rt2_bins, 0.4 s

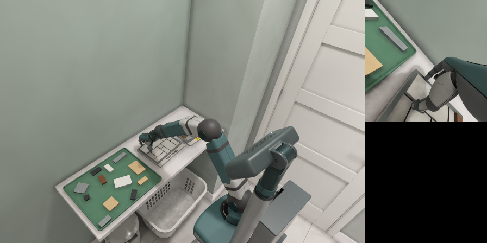R 678 86 35, 4 -7 -100, 98 21 2, 40, tips 15 9 124, 15 84 126, 7 44 67. Base. Camera -173 604 1109, 55 -52 -65, -64 -76 7

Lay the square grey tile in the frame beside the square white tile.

0 127 128 139 128 128 128 146 128 128 128 128 128 128 128 128 132 128 128 128
